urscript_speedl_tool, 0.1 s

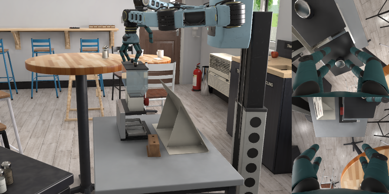R -26 163 1871, 0 100 0, -99 0 -17, 103, tips 19 -59 131, 19 60 131, -19 59 131, -19 -59 131. L -76 244 1696, 1 100 -1, -94 1 34, 45, tips 18 31 131, 19 -31 131, -19 -21 131, -19 20 131. Base. Camera 633, 0 26 97, 100 -1 0

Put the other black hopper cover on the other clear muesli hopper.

speedl(in_tool([0.000, 0.000, 0.000, 0.00, 0.00, 0.00]), a=5) # right
rq_move(80) # right
set_thumb([0.000, 0.026, -0.001]) # right
set_index([0.000, -0.024, 0.004]) # right
set_middle([0.000, -0.028, 0.003]) # right
set_ring([0.000, 0.026, 0.004]) # right
speedl(in_tool([0.048, -0.037, -0.067, -0.03, -0.01, -0.13]), a=5) # left
rq_move(73) # left
set_thumb([0.000, 0.111, 0.000]) # left
set_index([0.000, -0.114, 0.000]) # left
set_middle([0.000, -0.156, 0.000]) # left
set_ring([0.000, 0.156, 0.000]) # left
set_base([0.000, 0.000, 0.00])
